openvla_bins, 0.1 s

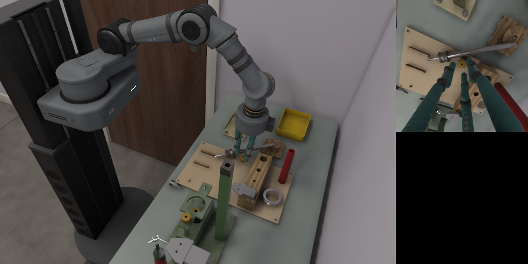R 164 74 1031, -2 69 72, 75 -46 47, 34. Base. Camera 805, 0 -73 -68

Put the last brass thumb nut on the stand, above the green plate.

128 132 131 128 128 128 67 128 128 128
